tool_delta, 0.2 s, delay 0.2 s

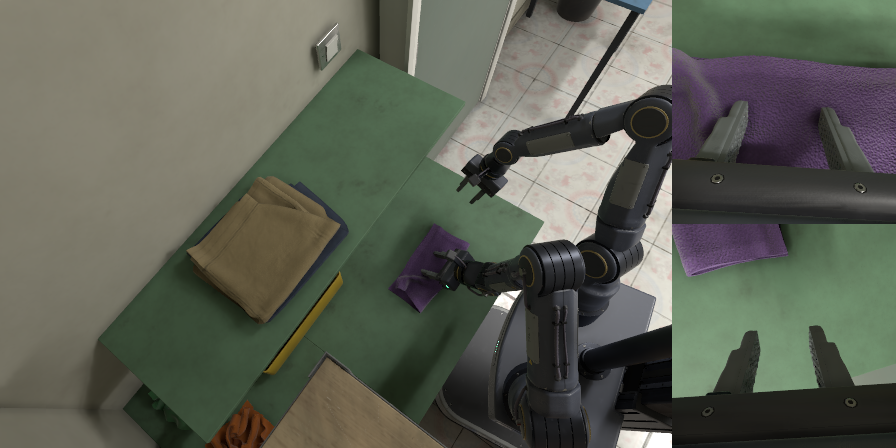R 271 1167 587, -32 95 -7, -68 -17 71, 40. L 164 1269 410, -57 70 43, 61 0 80, 58. Base. Camera 2070, -9 91 40, 100 10 0

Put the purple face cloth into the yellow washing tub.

R500500500 L499500501500499500503 B500500500
